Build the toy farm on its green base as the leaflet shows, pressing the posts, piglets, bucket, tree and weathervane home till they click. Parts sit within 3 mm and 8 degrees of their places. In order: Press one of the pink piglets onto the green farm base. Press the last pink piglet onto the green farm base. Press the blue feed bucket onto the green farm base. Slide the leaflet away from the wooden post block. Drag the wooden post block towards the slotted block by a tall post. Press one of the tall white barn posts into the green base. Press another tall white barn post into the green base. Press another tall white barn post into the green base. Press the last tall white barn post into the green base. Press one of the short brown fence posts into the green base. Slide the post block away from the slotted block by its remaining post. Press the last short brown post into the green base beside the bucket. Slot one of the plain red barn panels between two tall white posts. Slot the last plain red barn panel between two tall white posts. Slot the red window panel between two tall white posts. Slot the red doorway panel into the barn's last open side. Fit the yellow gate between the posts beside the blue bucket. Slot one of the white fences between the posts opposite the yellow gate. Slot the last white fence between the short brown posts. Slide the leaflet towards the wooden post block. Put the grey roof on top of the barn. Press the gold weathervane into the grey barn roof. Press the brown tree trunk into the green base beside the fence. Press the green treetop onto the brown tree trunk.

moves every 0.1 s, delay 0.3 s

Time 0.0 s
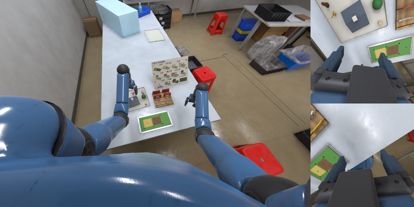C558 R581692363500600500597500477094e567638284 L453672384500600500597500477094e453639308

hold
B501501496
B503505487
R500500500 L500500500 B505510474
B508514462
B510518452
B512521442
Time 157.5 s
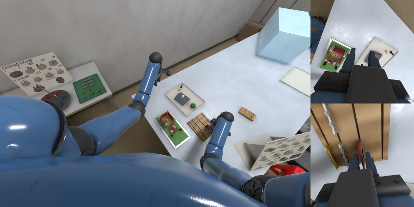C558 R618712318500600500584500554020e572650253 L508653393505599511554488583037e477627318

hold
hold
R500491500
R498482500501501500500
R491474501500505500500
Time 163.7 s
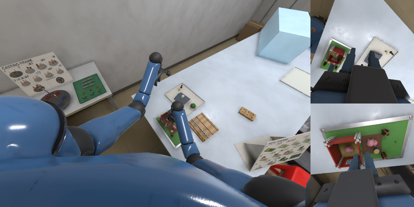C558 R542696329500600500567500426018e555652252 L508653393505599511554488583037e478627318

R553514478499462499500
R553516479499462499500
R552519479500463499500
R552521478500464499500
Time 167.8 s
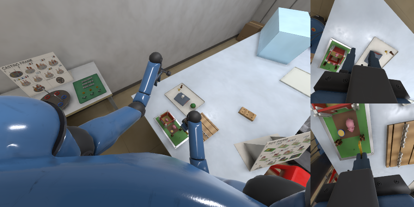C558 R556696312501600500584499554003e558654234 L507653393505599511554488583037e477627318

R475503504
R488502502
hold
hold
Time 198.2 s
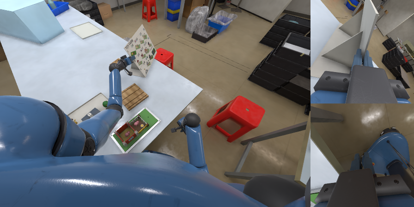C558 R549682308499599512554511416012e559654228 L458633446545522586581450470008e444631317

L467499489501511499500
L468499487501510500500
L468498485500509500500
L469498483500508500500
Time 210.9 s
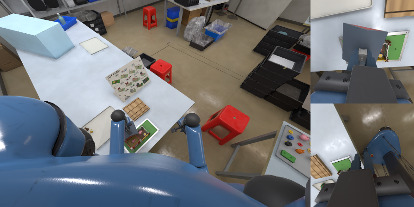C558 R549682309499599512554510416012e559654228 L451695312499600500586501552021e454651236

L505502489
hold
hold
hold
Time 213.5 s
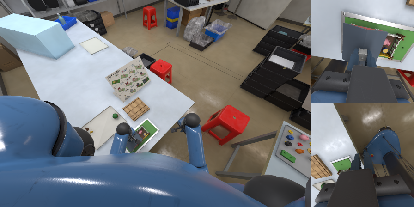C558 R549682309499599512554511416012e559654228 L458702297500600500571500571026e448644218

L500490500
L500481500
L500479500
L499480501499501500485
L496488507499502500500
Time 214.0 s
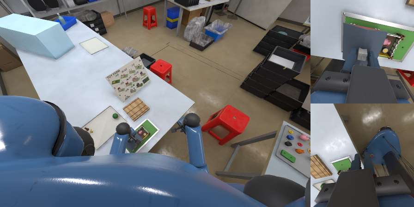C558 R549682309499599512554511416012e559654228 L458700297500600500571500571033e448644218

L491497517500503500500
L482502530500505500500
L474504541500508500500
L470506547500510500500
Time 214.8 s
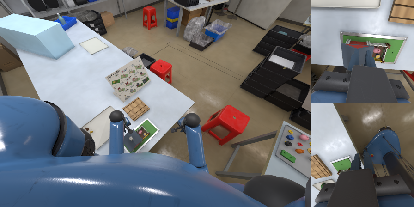C558 R549682309499599512554511416012e558654228 L447694315500600500579500561018e455651238

L455512531500512501500
L450513523500513501500
L447514515501513501500
L445515504501513501500
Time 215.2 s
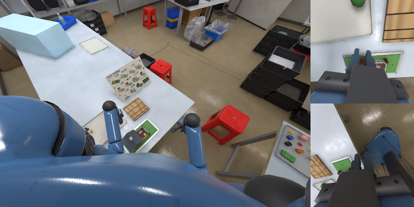C558 R549682309499599512554511416012e559654228 L430699334501600500589499546018e453654259

L445515495500513501500
L446515487500512501500
L448516482500511501500
L450517478500510501500
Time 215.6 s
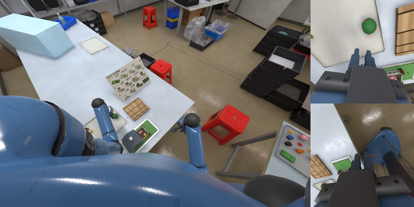C558 R549682308499599512554511416012e559654228 L407705341500600500596500528018e446652271

L452517475500510501500
L453517474500510501500
L457516475500509500500
L468512480500507500500
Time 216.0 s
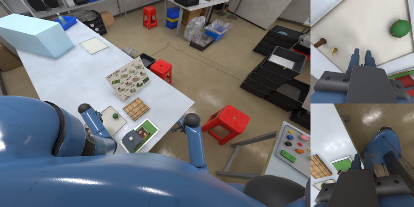C558 R549682309499599512554511416012e559654228 L383712334500600500599500511018e437651275

L479508487500504501500
L491504494
hold
hold
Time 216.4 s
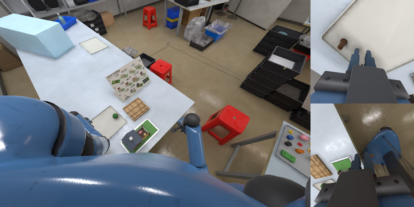C558 R549682309499599512554511416012e559654228 L365719324501600500600499497018e428648277

hold
L500506500
L500513500
L500515500
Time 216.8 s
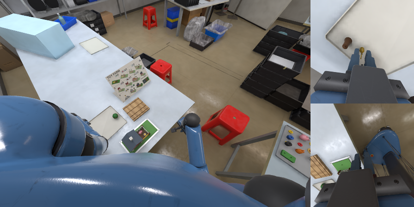C558 R549682309499599512554511416012e559654228 L363720322500600500600500496018e427648277

L500514500
L500508500
hold
hold
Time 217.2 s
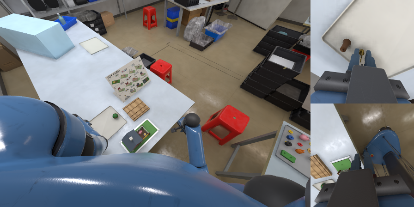C558 R549682309499599512554511416012e559654228 L363724322500600500600500496018e426648277

L501500500500500500482
hold
hold
hold
hold
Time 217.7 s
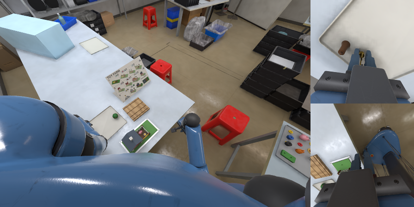C558 R549682309499599512554511416012e559654228 L363726322500600500600500496018e426647278

hold
hold
hold
L500491500
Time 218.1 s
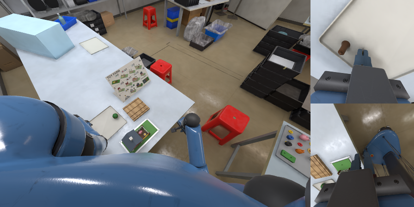C558 R549682309499599512554511416012e559654228 L363726322500600500600500496003e426647278

L503483501
L516479506500503500500
L531477510500506500500
L542478513500508500500
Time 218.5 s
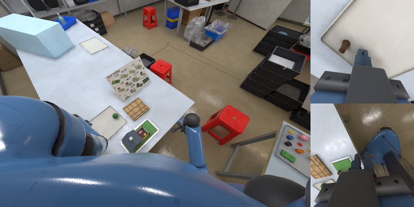C558 R549682309499599512554510416012e559654228 L363724322500600500600500496003e427648277

L549480514500510500500
L551481513500511499500
L552481511500511499500
L553481508500511499500
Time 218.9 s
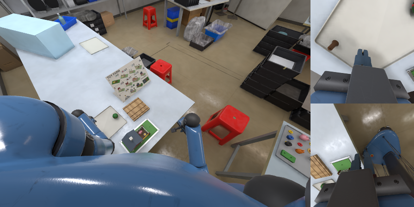C558 R549682309499599512554510416012e559654228 L378714327499600500599501487003e435651274

L554482504500511499500
L554483498500511499500
L554484493500512499500
L553484487500512499500
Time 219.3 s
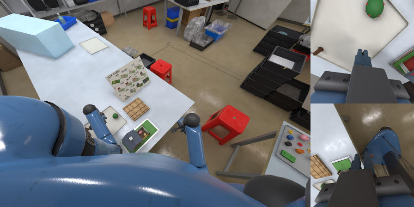C558 R549682309499599512554510416012e559654228 L401705331499600500595501470003e447653267

L551485481500512499500
L549486476500512499500
L547486472500511499500
L545487468500511499500
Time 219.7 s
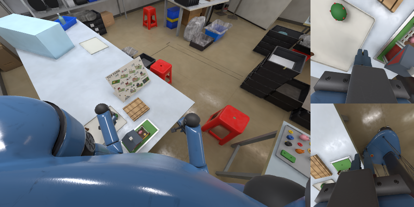C558 R549682309499599512554510416012e559654228 L424698326499600500589501453003e454654256

L543488465499511499500
L540489464499510499500
L536490466500509499500
L527492474500507499500
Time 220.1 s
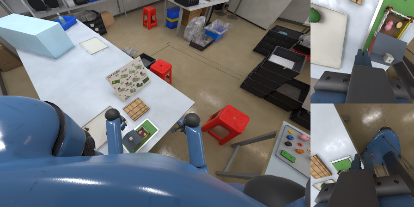C558 R549682309499599512554510416012e559654228 L445692313499600500579501439003e457651238

L517495483500505499500
L509498492
L503500498
hold
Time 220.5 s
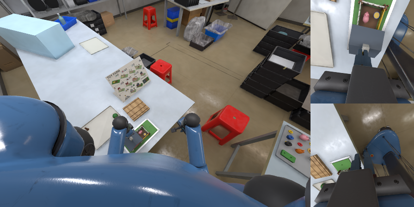C558 R549682309499599512554511416012e559654229 L458688301500600500571501430003e450647224

hold
L500504500500501500500
L501509500
L501510500
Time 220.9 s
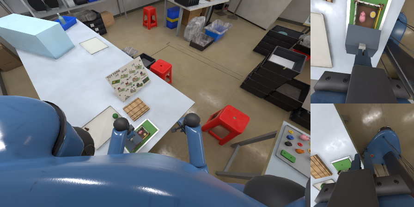C558 R549682309499599512554510416012e559654228 L460688299500600500570500429003e448646221

L500509500
L500508500
L500508499
L500507499
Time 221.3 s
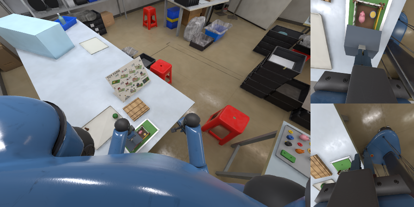C558 R549682309499599512554511416012e559654228 L460691299500600500570500428003e447646221

L500507500
L500507500
hold
hold
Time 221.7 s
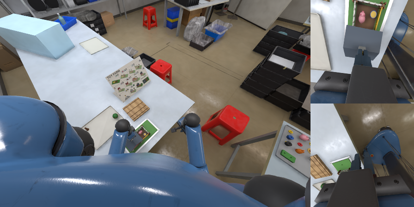C558 R549682309499599512554511416012e558654228 L460694299500600500570500428003e447645221

L499504501500500500511
L499502502
L499501502
hold
hold
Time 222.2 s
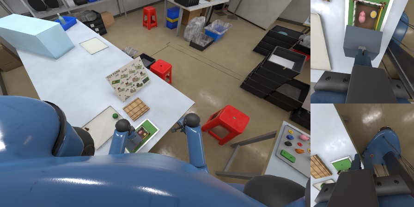C558 R549682309499599512554511416012e558654228 L460693299500600500570500428003e447646221

hold
hold
hold
L500492500
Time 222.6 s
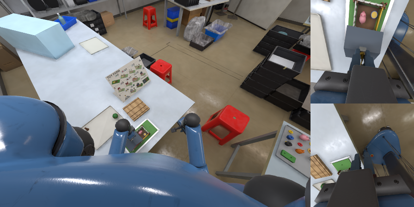C558 R549682309499599512554510416012e559654228 L460694300500600500570500428014e447646221

L500485500
L500483500
L499484501500500500518
L495490507
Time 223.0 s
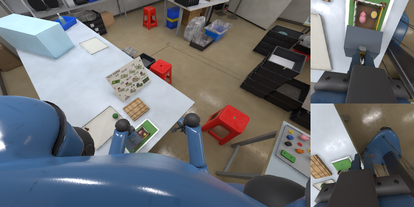C558 R549682309499599512554511416012e559654228 L460692300500600500570500428014e447646221

L489497516501500500500
L480501529502500500500
L473503540502500500500
L468506544
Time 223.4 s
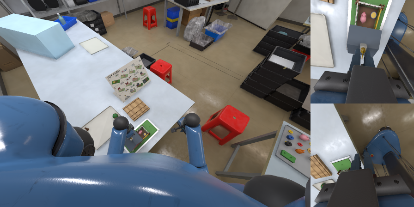C558 R549682309499599512554511416012e559654228 L459686301500600501570501428014e449647224

L465508544499499501500
L462509542498499501500
L461510540
L458511536499499500500
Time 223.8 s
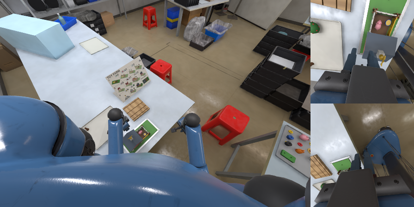C558 R549682309499599512554511416012e559654228 L448688317501600503570502428032e455652239

L455512533
L452512527
L450512521
L447513513500499501500
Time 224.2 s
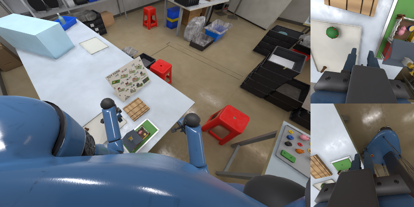C558 R549682309499599512554511416012e559654228 L430692334501600500571499429032e452654260

L445514505
L445515497501499501500
L446515491
L447515486
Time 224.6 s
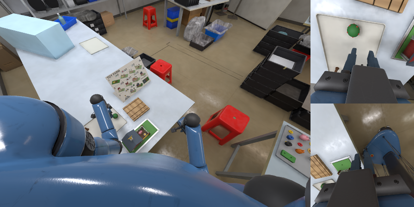C558 R549682309499599512554511416012e559654228 L408698344501600499571499430032e444652275

L448516482500499501500
L450516479
L451516477
L453517475
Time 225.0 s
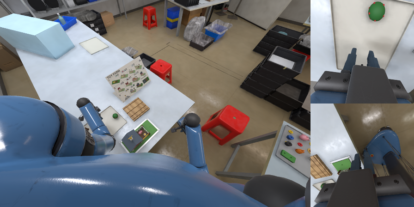C558 R549682309499599512554511416012e559654228 L384704341501600500572500431032e435649280

L457516476
L468511482500499501500
L479507489
L490504495
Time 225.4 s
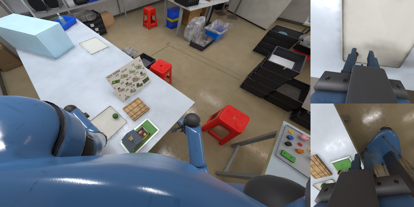C558 R549682309499599512554511416012e559654228 L361712331501600500573500431032e424645282

hold
hold
hold
hold
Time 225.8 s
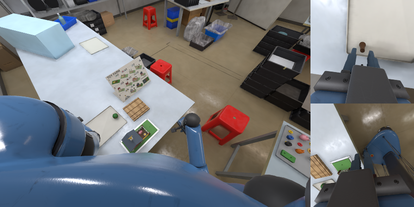C558 R549682309499599512554511416012e559654228 L351716326500600500573500432032e417642282

L500505499
L501512499
L501517500
L500520500
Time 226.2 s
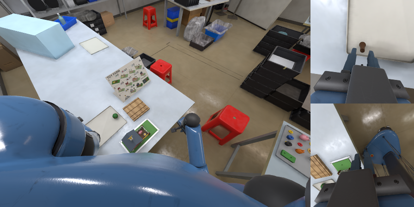C558 R549682309499599512554511416012e559654228 L351716326500600500573500432032e417643282

L500518500
L500514500
L500507500
hold
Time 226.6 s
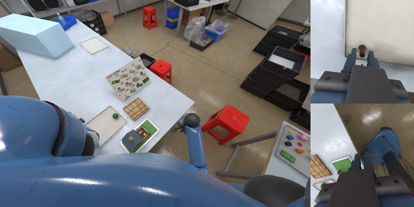C558 R549682309499599512554511416012e559654228 L351723326500600500573500432032e415642283

hold
L501499499500500500468
hold
L500500500
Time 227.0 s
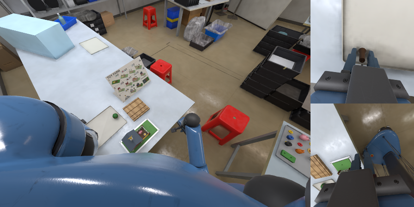C558 R549682309499599512554511416012e559654228 L351727326500600500573500432032e414641284

hold
hold
hold
hold
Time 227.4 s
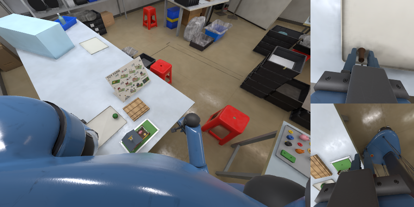C558 R549682309499599512554511416012e559654228 L352727325500600500573500432030e414641284

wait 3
L500491500
L504482500
L521479501
L540481501
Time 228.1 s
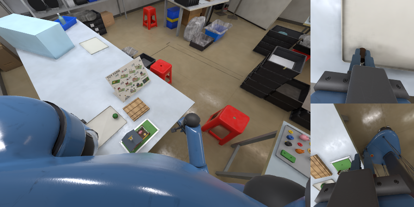C558 R549682309499599512554511416012e559654228 L351727325500600500573500432014e414641284

L552484501500501500500
L557486502
L559487502500501499500
L559488502
